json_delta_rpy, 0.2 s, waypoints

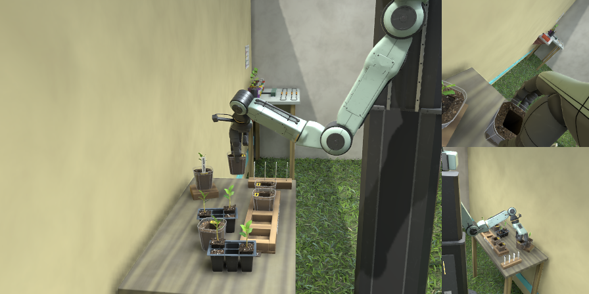R 83 -567 154, 0 -1 -100, -86 -51 1, 69, tips 20 13 149, 31 100 150, 8 100 150, -14 50 70. Base. Camera 1457 215 633, -82 -51 -27, -52 85 -3

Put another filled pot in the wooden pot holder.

{"arm": {"position": {"x": 37.3, "y": 28.8, "z": 8.8}, "rotation": {"roll": 0.2, "pitch": -0.4, "yaw": 18.0}, "grip": 0.47, "thumb": {"thumb_x": 0.8, "thumb_y": 8.5, "thumb_z": -0.9}, "index": {"index_x": -0.8, "index_y": -4.5, "index_z": -0.1}, "middle": {"middle_x": 0.0, "middle_y": -4.3, "middle_z": -0.7}, "ring": {"ring_x": 0.0, "ring_y": 0.6, "ring_z": -1.3}}}
